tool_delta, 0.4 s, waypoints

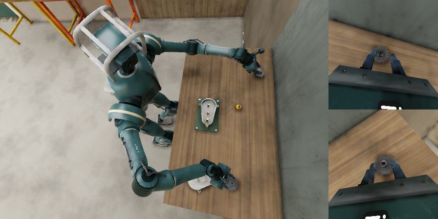R 181 967 -30, 58 75 -32, -50 2 -87, 44. L 448 963 627, 70 71 -8, -11 1 -99, 42. Base. Camera 1031, -15 91 37, 99 17 0

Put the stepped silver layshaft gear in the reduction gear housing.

R490500531502500498500 L500500500 B500500500
